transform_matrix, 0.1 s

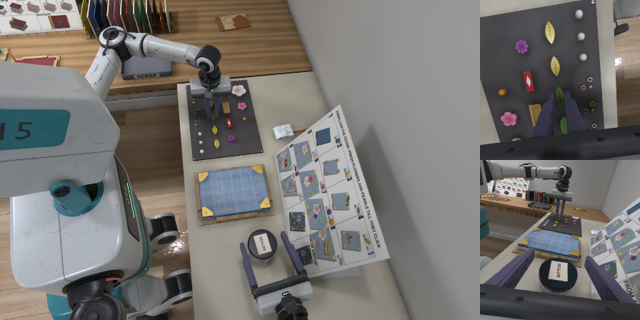R 438 -186 96, 7 95 -31, 100 -7 0, 105. L 456 329 21, 0 0 -100, -98 20 0, 17. Base. Camera 284 -343 898, 20 45 -87, 94 -35 3
right matrix: 0.023 0.997 0.071 0.438 0.305 -0.075 0.949 -0.186 0.952 0.000 -0.306 0.096; gripper: 0.105
left matrix: -0.195 -0.981 0.001 0.456 -0.981 0.195 -0.001 0.329 0.001 -0.001 -1.000 0.021; gripper: 0.017
base: 0.000 0.000 0.000

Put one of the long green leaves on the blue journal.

right matrix: 0.022 0.997 0.069 0.438 0.306 -0.072 0.949 -0.186 0.952 0.000 -0.307 0.096
left matrix: -0.195 -0.981 0.001 0.456 -0.981 0.195 -0.001 0.329 0.001 -0.001 -1.000 0.023; gripper: 0.012
